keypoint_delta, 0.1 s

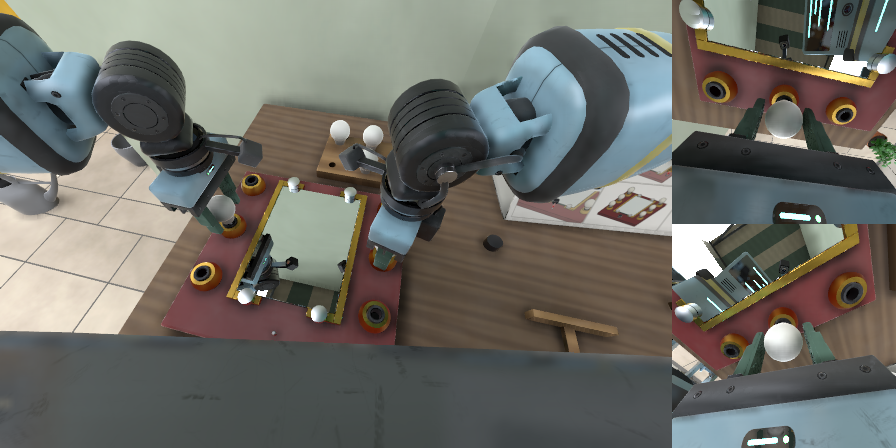R 83 356 179, 0 100 0, 47 0 89, 52. L -190 355 242, 0 100 0, -24 0 -97, 52. Base. Camera 1232, 0 85 52, 100 0 0

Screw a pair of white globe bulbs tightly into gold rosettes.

R500500500536500492464500508 L500500500537500500463500500 B500500500
